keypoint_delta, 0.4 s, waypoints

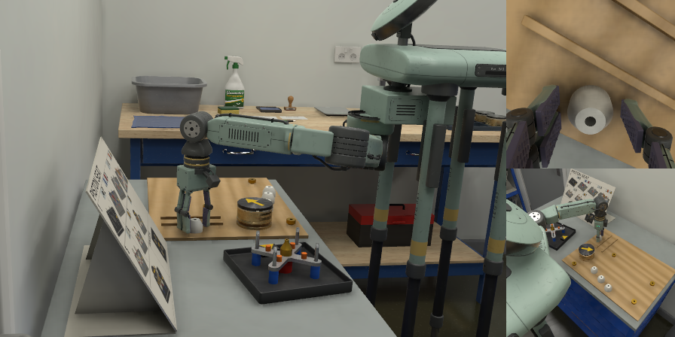R -120 532 1473, 0 100 0, 77 0 64, 55. Base. Camera 1415, 1 25 97, 100 -5 0

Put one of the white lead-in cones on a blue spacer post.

R500501500521500516479500482 B500500500
